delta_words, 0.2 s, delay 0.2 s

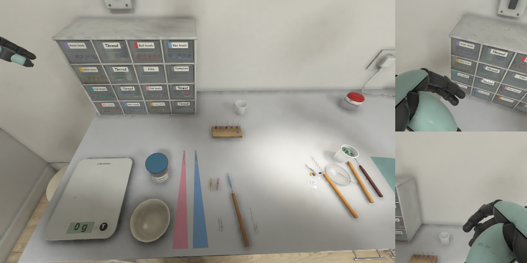R 293 145 167, -69 68 26, 25 -11 96, 36, tips 13 5 98, 13 70 95, 5 37 62. L -274 127 256, 65 71 27, 62 -29 -73, 58, tips 13 -5 105, 18 -75 106, 3 -75 105. Camera 481, 1 76 65, 100 -1 0

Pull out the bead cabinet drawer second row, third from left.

R right 24 down 63 away 22 tipnear 1 ccw 3 tipright 12 close 23t501517492i501483497m500500500 L right 28 down 36 away 45 tipaway 12 cw 2 tipleft 13 close 34t500483500i500516500m500520500
